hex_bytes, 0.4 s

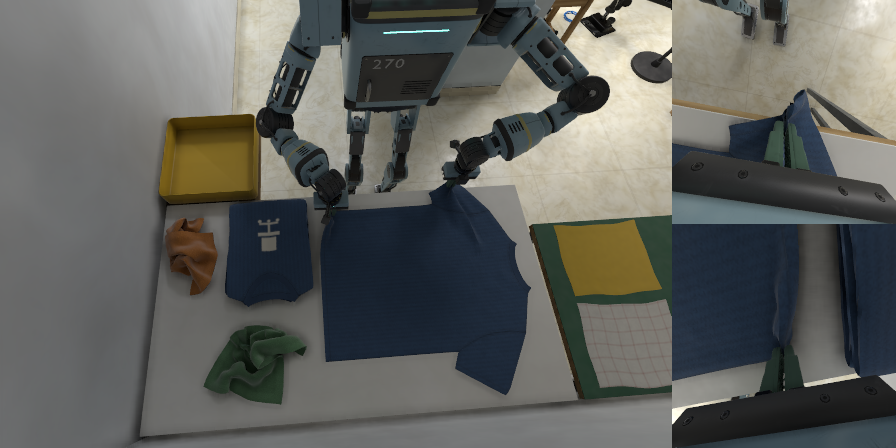R -7 1064 446, 1 100 0, -100 1 -5, 4. L 427 1064 559, 0 100 1, 100 0 5, 4. Base. Camera 1114, 1 94 35, 100 -1 0

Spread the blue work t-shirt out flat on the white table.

6488047F1800800800F3F9B37FE7F6800800800F26800800800
